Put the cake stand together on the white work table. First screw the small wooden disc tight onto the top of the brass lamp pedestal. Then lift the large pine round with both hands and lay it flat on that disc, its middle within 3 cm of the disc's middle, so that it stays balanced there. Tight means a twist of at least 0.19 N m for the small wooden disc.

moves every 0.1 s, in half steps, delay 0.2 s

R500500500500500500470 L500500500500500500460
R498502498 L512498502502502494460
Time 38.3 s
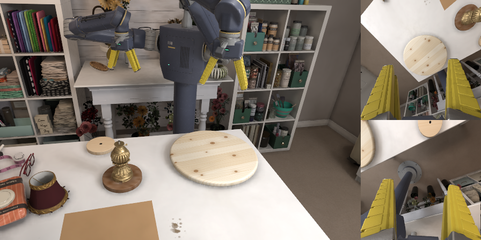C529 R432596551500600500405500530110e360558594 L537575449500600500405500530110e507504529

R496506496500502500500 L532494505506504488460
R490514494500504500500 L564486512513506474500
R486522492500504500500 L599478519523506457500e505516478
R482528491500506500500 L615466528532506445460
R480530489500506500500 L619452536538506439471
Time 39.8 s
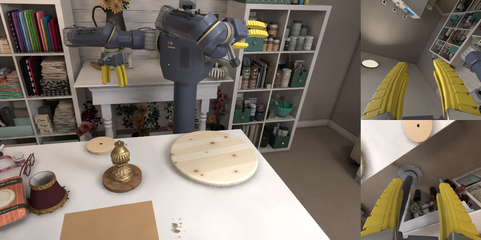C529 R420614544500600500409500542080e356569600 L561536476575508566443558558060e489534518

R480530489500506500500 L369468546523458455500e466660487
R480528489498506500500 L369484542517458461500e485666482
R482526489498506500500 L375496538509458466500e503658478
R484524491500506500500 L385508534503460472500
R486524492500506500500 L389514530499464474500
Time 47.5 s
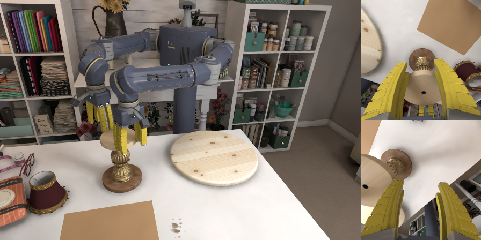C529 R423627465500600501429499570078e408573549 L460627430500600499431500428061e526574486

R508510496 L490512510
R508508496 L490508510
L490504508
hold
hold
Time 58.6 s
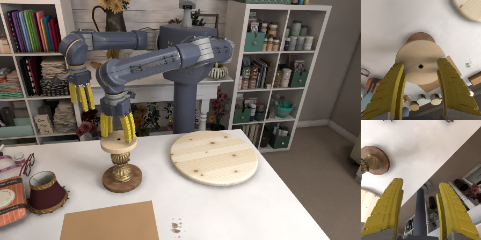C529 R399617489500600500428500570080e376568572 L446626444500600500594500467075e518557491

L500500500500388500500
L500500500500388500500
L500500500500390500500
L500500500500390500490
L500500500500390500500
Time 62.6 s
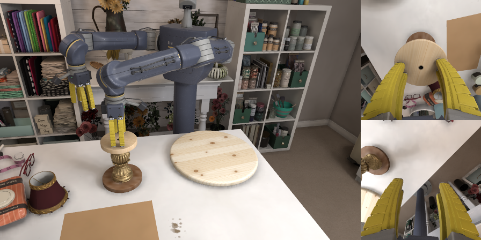C529 R399617489500600500428500570080e376568572 L446628444499600500516500401071e518558491

L500512500500612500500
L500512500500612500500
L500512500500612498500
L500512500500610500500
L500512500500612500500
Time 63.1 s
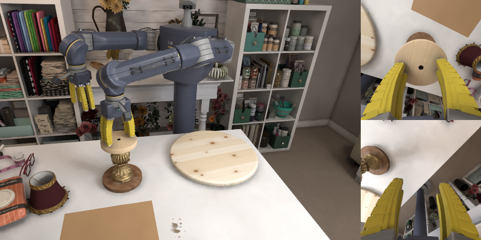C529 R399617489500600500428500570080e376568572 L446628444500600500419500441071e517558491

L500512500500612500500
L500506500500592500504
L500496500500550500500
L500490500500496500500
L500490500500440500500
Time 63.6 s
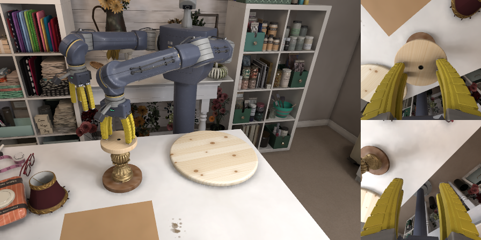C529 R399617489500600500428500570080e376568572 L446628444500600500403500525071e517558491

L500496500500402500500
L500500500500386500500
L500500500500384500489
L500498500500386500500
L500500500500386500500
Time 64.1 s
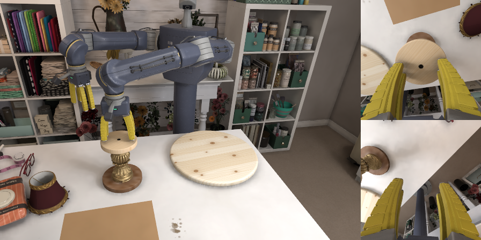C529 R399617489500600500428500570080e376568572 L446626444500600500402500479076e517557491

L500500500500386500500
L500508500500406500500
L500522500500450500500
L500528500500484500500
L502522500
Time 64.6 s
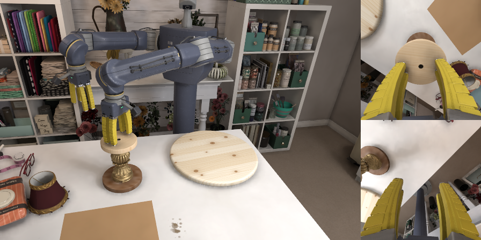C529 R399617489500600500428500570080e376568572 L446626444500600500457500410066e517558491

hold
hold
hold
L500500498500500500500
hold
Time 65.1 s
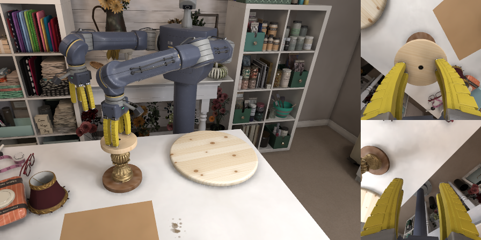C529 R399617489500600500428500570080e376568572 L446628444500600500471500404066e517558491

L500502500500500500497
L500502502500502500509
hold
hold
L500500500500500500500
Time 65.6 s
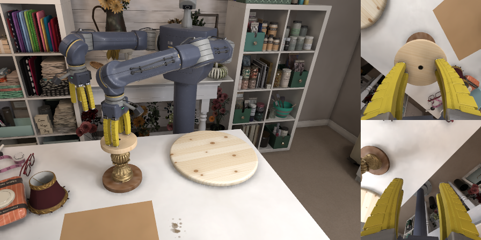C529 R399617489500600500428500570080e376568572 L446627443500600500471500404066e517558491

hold
hold
hold
L500512500500526500506
L500520502500548500500
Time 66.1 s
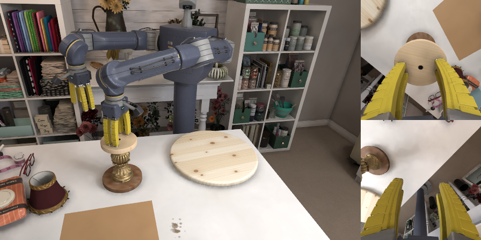C529 R399617489500600500428500570080e376568572 L446627443500600500471500404065e517558491

L502522502500560500500
L502522502500560500500
L502522502500564498500
L502520502500566498500
L502520502502568498500
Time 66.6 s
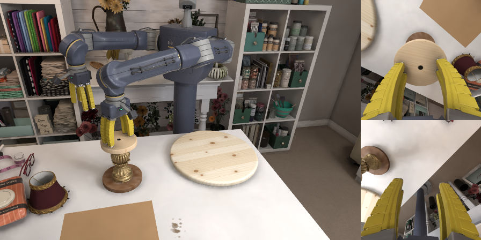C529 R399617489500600500428500570080e376568572 L446628444499600500437499422071e518558491

L502520502502564500500
L502520502500550500500
L502522500500534498500
L500500498500490500500
hold
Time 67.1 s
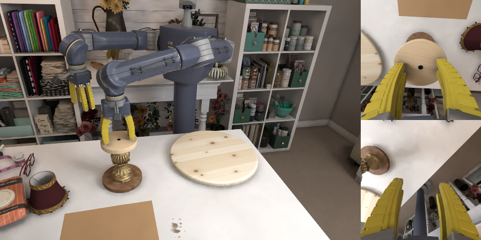C529 R399617489500600500428500570080e376568572 L446628444499600500406499465071e518558491

hold
L500502500500500500500
hold
L500506500500500500493
L500516500
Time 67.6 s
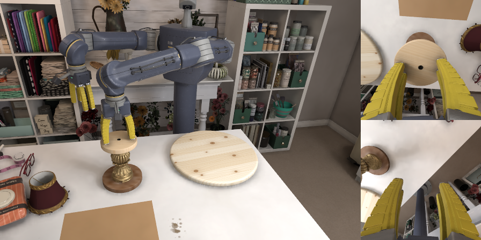C529 R399617489500600500428500570080e376568572 L446628444499600500408500461072e517558491

L500524500500510500505
L500526500500536500500
L500526500500560500500
L500524500500570500500
L502524498500564500497
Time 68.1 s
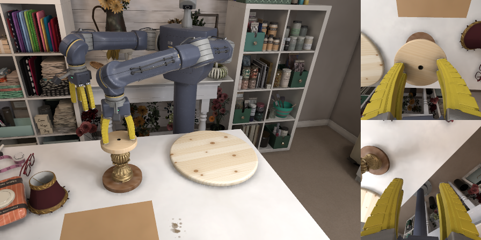C529 R399617490500600500428500570080e376568572 L446628444500600500406500465073e517558491

L502524498500538500500
L502524500
L502524500502506500500
hold
hold
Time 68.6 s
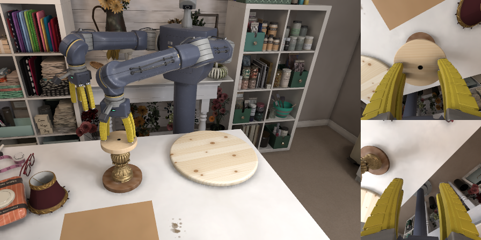C529 R399617489500600500428500570080e376568572 L446628444500600500400500507077e517558491

hold
R510506502500504500495 L500512500
R522512503500510500500 L504500500500502500497
R538520509500516500500 L514482500500500502500
R550524514500520500500 L532466501500496502500
